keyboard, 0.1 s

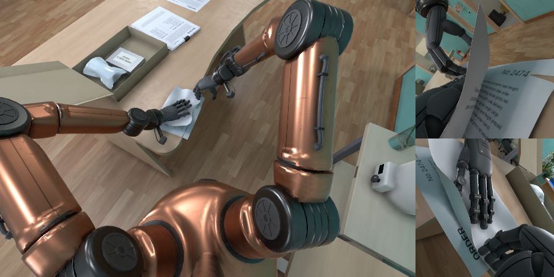R -8 637 501, -1 100 0, -99 -1 15, 44, tips 12 12 104, 18 68 105, 3 67 105, -11 68 102. L -126 680 416, 14 98 17, -63 22 -75, 26, tips 47 -87 62, 22 -121 81, 3 -131 83, -15 -122 81. Camera 1401, 0 90 44, 100 0 0

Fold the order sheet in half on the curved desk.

R> x1 L> x2
